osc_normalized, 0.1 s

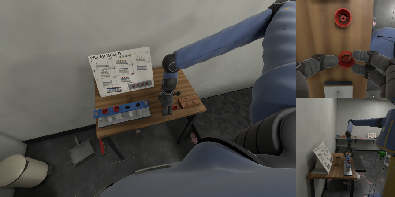R 510 -309 40, 1 1 -100, -97 22 -1, 26, tips 0 -26 159, 15 22 160, -15 22 160. Head -22 53. Camera 124 -36 781, 55 -22 -81, -38 -92 0

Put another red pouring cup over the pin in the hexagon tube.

[0.011, 0.040, 0.125, 0.000, 0.000, 0.000, 0.86, 0.000, 0.000, 0.000, 0.000, 0.000, 0.000, 0.000, 0.000, 0.000, 0.000, 0.000]
